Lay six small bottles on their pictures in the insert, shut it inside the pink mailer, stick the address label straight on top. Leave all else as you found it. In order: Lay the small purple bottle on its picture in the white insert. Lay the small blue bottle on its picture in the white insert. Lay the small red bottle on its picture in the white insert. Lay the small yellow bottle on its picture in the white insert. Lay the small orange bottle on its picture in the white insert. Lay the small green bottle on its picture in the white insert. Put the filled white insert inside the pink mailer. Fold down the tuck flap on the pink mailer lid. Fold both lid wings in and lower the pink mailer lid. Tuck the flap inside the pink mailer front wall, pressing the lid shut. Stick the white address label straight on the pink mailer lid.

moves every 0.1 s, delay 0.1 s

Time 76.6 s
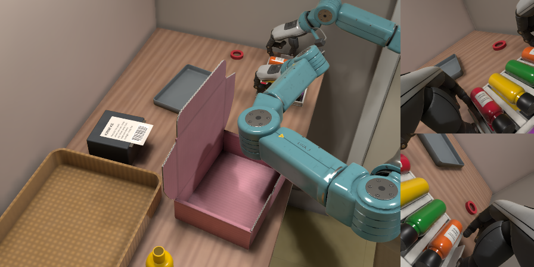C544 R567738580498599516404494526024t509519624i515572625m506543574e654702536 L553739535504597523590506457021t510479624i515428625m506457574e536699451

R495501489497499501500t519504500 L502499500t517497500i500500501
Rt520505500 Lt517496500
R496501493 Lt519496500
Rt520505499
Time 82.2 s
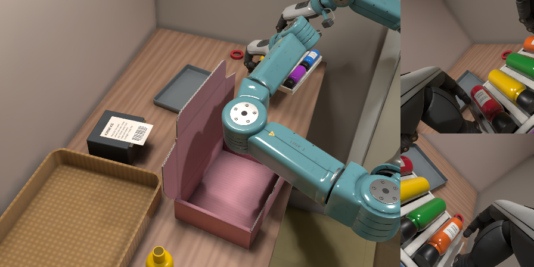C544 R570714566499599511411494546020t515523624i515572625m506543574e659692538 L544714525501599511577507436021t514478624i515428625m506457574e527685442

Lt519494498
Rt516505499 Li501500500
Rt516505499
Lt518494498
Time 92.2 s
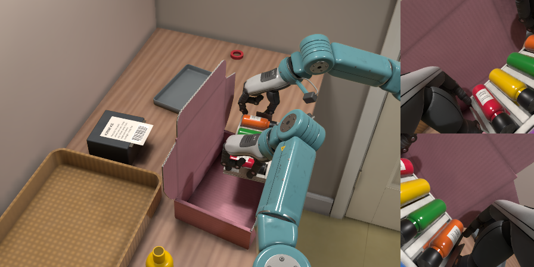C544 R538714484496599510402494517021t513522624i515572625m506543574e631692485 L525714437497599511593507463020t515478624i515429626m506457574e535685352

hold
hold
Rt519506499 Lt517494498
hold
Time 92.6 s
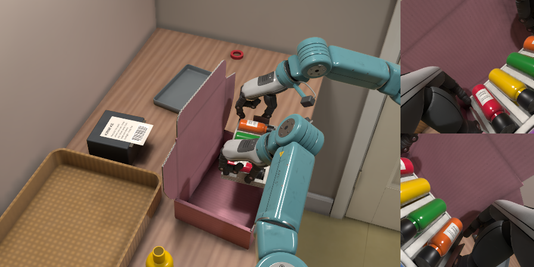C544 R536714482495599510401494516022t513521624i515572625m506543574e630692483 L524714434497599511593507464020t515478624i515429625m506457574e535685350

hold
hold
Rt519505499
Li500499500
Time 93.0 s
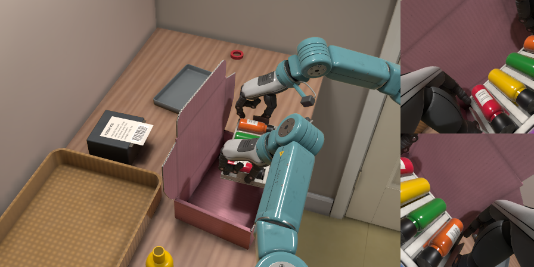C544 R536714482495599510401494516021t514522624i515572625m506543574e630692483 L524714435497599511593507464020t514478624i515429625m506457574e535685350

Lt517495499
hold
hold
hold
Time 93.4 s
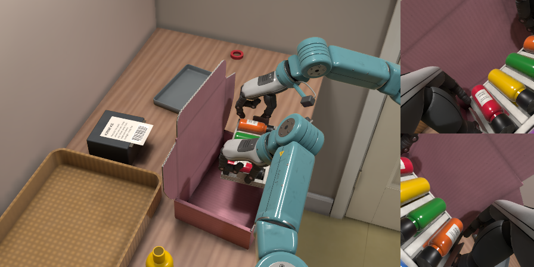C544 R536714482495599510401494516021t515522625i515572625m506543574e630692483 L524714435497599511593507464021t513478624i515428625m506457574e535685350

R496499488499502501500 L500497503501501499500t518494499
R494500485498503501500t518504499 L495498499501502500500
R492501481498504501500 L489499496501504500500
R490501478498506501500t517504499 L486500495501506500500
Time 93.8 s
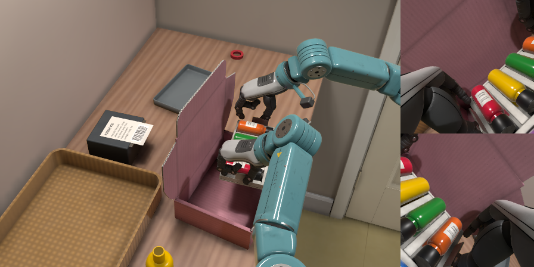C544 R536714481495599509402494518020t515523625i515572625m506543574e629692483 L523714433497599510592506462021t513479624i515428625m506457574e534686348

R489501475498507501500 L482500493500507500500t518494498
R488501474498507501500t516504499 L481501492500508500500
R488501474497507500500 L482501493500508500500
R489501476497506501500t515504498 L485501494500507500500i500501500
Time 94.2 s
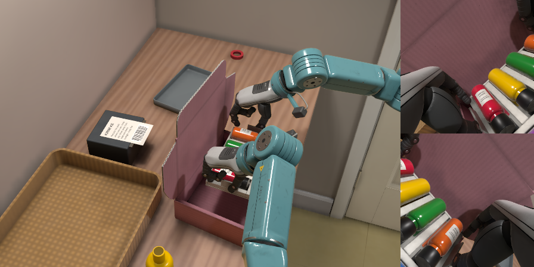C544 R532715474495600508404493526021t516522625i515572625m506543574e625693480 L514716429498600509588506453020t514478624i515428625m506457574e532687341

R491500479498505501500 L489499497500505500500
R493500482499504501500 L494499499501504500500
Rt514505499 L499498502t517495499
Rt514505499 L502498504
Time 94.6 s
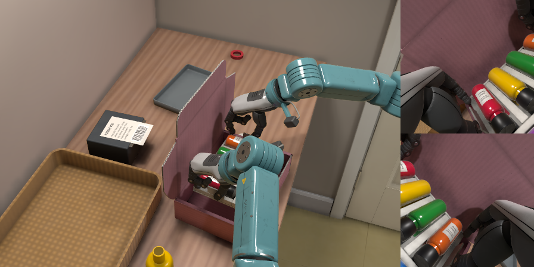C544 R529716469495600506406494533022t516521624i515572625m506543574e622693477 L508717425498600508583506445020t514478624i515428625m506457574e530689336

hold
hold
R497498491t513505499
R498501494 L505500508t516495499i500500501
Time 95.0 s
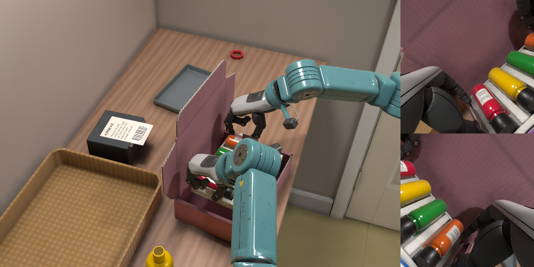C544 R529717468495600506406493533022t516521624i515572625m506543574e621693477 L507717425498600508583507444020t515478624i515428625m506457574e530689336

R498506498499501500500 L505505512501500499500
R498515500t513506499 L505515514501501499500t516496499
R498525499499501501500 L504526512e501510506
R497532497 L503532509
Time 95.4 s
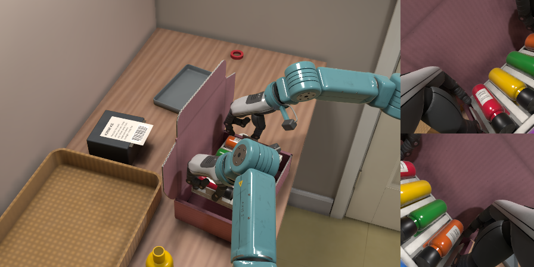C544 R529720470496600506406494534022t515521624i515572625m506543574e622695477 L507720427498600508583506444020t515477624i515428626m506457574e531690337

R496535495 L503534507i500500499
R496531494e501513498 L503531506
R497524494 L503524505
R498515496500499500500 L503514503500501500500t515496499
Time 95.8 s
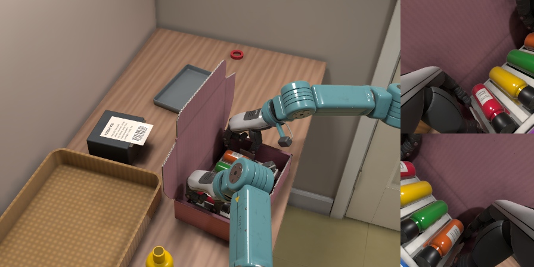C544 R529734471495600506406494534021t515522624i515572625m506543574e624702478 L507734428498600508582506444020t515478624i515428625m506457574e531697337

R500507498502497499500 L502506500499504501500
R501502499502496499500t512504499 L501501499499504502500
L501501500499502501500t511497498
R499502497t507502500 Lt508498499
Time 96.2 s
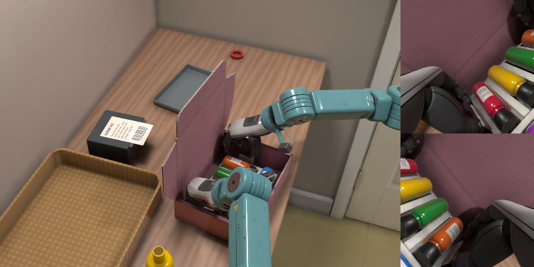C544 R530738472496600508405494530019t519524624i515572625m506543574e625703478 L506738427496600507580507440019t520477624i515428625m506457574e531699336

R498502497500500501500 Lt506499499
Rt505501500 L502500502t505499499
R499502497t505501500 Lt504499500m499499500
Rt504501500 Lt504499500
